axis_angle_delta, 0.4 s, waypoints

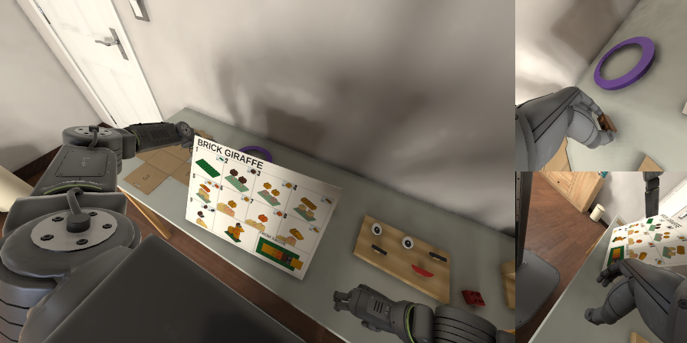R 264 -121 846, -1 0 -100, 7 100 0, 47, tips 13 9 104, 20 68 105, 5 69 105, -9 34 55, -18 32 50. L 527 503 783, 0 0 -100, -94 33 0, 15, tips 15 -19 105, 12 -57 105, 5 -37 55, -8 -33 50, -18 -33 45. Base. Head 31 50. Camera 119 41 1404, 55 33 -77, 52 -86 0

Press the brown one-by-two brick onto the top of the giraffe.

right position: 0.0 0.0 0.0; thumb: 0.0 -0.1 0.0; index: 0.0 0.0 0.0; middle: 0.0 0.0 0.0; ring: 0.0 0.0 0.0; little: 0.0 0.0 0.0
left position: 3.2 -3.4 7.5; rotation: 0.01 0.00 -1.00 4.7; gripper: 0.0; thumb: 0.2 -2.5 -0.7; index: 0.4 2.3 -0.8; middle: 0.0 -0.1 -0.2; ring: 0.0 -0.1 -0.1; little: 0.0 -0.1 -0.1
base: 0.0 0.0 0.0
